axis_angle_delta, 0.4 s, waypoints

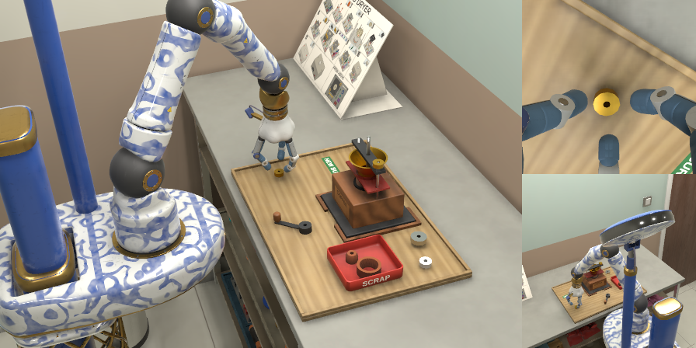R 422 213 51, 3 8 -100, 100 0 3, 40, tips 0 -28 147, 24 14 146, -24 14 147. Base. Camera -11 -1308 1115, 20 80 -57, 96 -28 -6

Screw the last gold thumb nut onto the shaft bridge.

position: 0.0 -0.1 -2.4; gripper: 4.0; thumb: 0.0 0.0 0.0; index: 0.0 0.0 0.0; middle: 0.0 -0.1 0.0
base: 0.0 0.0 0.0
